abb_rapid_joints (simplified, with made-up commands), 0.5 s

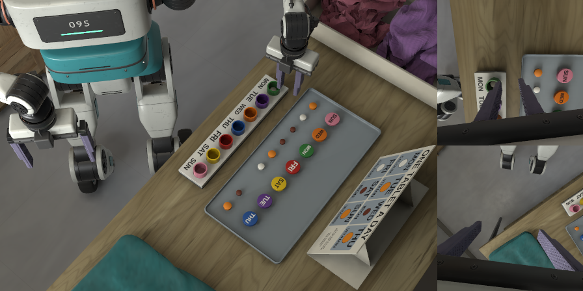R joints 120 17 -96 79 -62 98 -118, 465 -57 282, 0 0 -100, 0 100 0, 128. L joints 76 124 -86 127 92 -79 -32, 194 511 60, 0 0 -100, 58 81 0, 38. Torso joints 313. Base. Camera 1179 257 1562, -48 3 -88, 11 99 -3
T_ROB_R: MoveAbsJ [120.5,16.5,-96.4,78.6,-61.9,98.2,-117.6], v10, fine, tool0;
T_ROB_R: g_MoveTo 128.0;
T_ROB_L: MoveAbsJ [75.7,123.8,-86.2,127.2,91.5,-78.6,-32.1], v10, fine, tool0;
T_ROB_L: g_MoveTo 38.0;
Set_torso [312.7];
Set_base [0.0,0.0,0.0];

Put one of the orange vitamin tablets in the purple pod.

T_ROB_L: MoveAbsJ [74.1,115.1,-86.9,110.4,92.3,-77.0,-40.4], v200, fine, tool0;
Set_base [0.1,0.1,0.0];
